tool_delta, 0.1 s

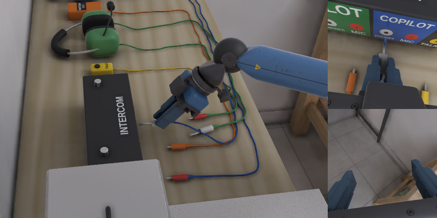R 713 645 1094, -56 67 49, 35 -35 87, 94. L 25 723 765, -63 77 -11, -16 1 99, 13. Base. Camera 772, 3 67 74, 100 -4 0

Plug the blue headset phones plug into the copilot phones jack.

R500500500 L503500502501500499487 B500500500
